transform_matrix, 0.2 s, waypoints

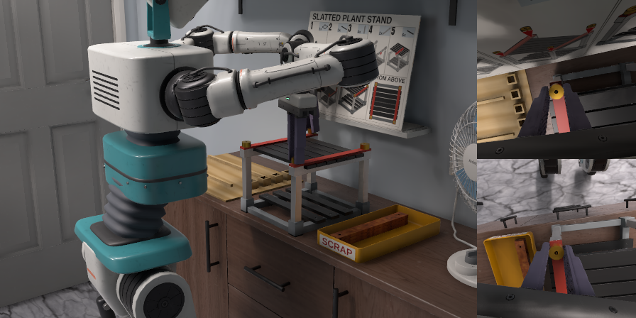R 376 -118 210, 0 0 -100, 20 98 0, 25. L 601 115 214, 16 1 -99, 2 -100 -1, 25. Base. Camera -528 -1361 642, 49 83 -27, 86 -51 -2
right matrix: -0.979 0.202 -0.003 0.376 0.202 0.979 0.005 -0.118 0.004 0.004 -1.000 0.210; gripper: 0.025
left matrix: 0.987 0.022 0.161 0.601 0.021 -1.000 0.009 0.115 0.161 -0.005 -0.987 0.214; gripper: 0.025
base: 0.000 0.000 0.000

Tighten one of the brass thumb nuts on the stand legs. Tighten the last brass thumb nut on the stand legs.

right matrix: -0.877 0.480 -0.003 0.377 0.480 0.877 0.001 -0.118 0.003 -0.001 -1.000 0.210; gripper: 0.040
left matrix: 0.937 -0.309 0.166 0.601 -0.315 -0.949 0.012 0.115 0.154 -0.063 -0.986 0.214; gripper: 0.040
